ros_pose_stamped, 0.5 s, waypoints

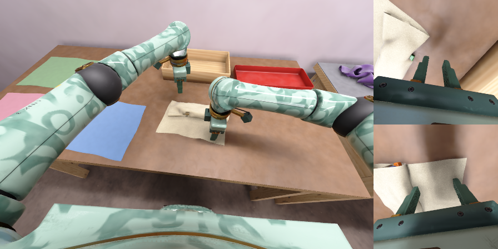R 451 -86 17, 6 -1 -100, -100 7 -7, 72. L 637 65 55, -2 0 -100, 98 20 -2, 30. Base. Camera 169 4 480, 54 3 -84, 6 -100 0
right_pose: {position: {x: 0.4510, y: -0.0859, z: 0.0165}, orientation: {x: -0.681, y: 0.732, z: -0.027, w: 0.020}}
right_gripper: {position: 0.0720}
left_pose: {position: {x: 0.6368, y: 0.0650, z: 0.0554}, orientation: {x: -0.633, y: -0.774, z: 0.006, w: 0.010}}
left_gripper: {position: 0.0303}
base: {forward: 0.0000, left: 0.0000, turn_left: 0.000}

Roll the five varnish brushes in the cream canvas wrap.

right_pose: {position: {x: 0.4505, y: -0.0862, z: 0.0130}, orientation: {x: -0.681, y: 0.732, z: -0.030, w: 0.022}}
right_gripper: {position: 0.0723}
left_pose: {position: {x: 0.6268, y: 0.0665, z: 0.0543}, orientation: {x: -0.486, y: -0.874, z: 0.011, w: 0.009}}
left_gripper: {position: 0.0273}
base: {forward: 0.0001, left: 0.0000, turn_left: 0.000}
